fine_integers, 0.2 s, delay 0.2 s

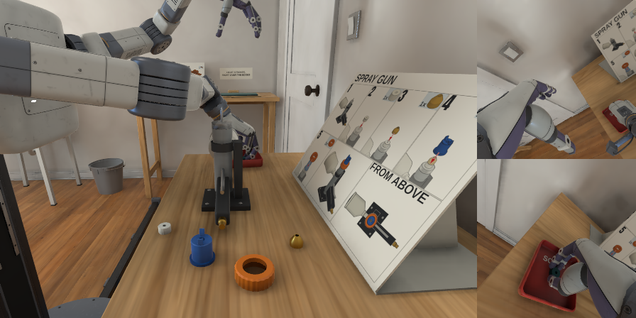R 541 206 19, 0 0 -100, 100 0 0, 13, tips 15 33 124, 24 59 125, 6 64 124, -10 43 56, -22 42 51. L 537 321 378, 0 0 -100, -100 0 0, 96, tips 15 12 123, 21 -106 124, 4 -106 125, -13 -107 122, -28 -104 102. Camera 505 -605 276, 3 95 -31, 100 -3 -1
54063,20613,1887,-22213,-22213,-3,1306,1527,3345,12396,2380,5891,12545,639,6411,12429,-984,4310,5616,-2166,4177,5133,53660,32077,37821,22221,-22198,-2,9600,1508,1201,12308,2108,-10565,12424,399,-10619,12530,-1252,-10690,12154,-2812,-10438,10221

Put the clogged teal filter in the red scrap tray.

54051,20609,1807,-22207,-22209,4,1021,1524,3390,12397,2377,5891,12544,639,6413,12431,-999,4255,5642,-2129,4178,5137,53671,32085,37827,22220,-22195,0,9600,1508,1201,12308,2108,-10565,12424,399,-10619,12530,-1252,-10690,12154,-2812,-10438,10221
